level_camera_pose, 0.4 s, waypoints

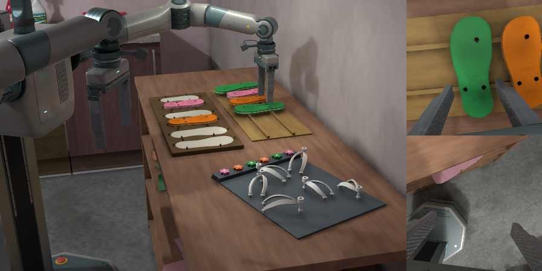R -230 503 1252, 0 100 0, -31 0 -95, 128. L 214 682 2022, 0 100 0, -28 0 96, 72. Base. Camera 753, -1 38 92, 100 3 0
R443626563500600500469500405128 L554671756500600500472500596072 B500500500

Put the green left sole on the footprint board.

L554681756500600500472500596072
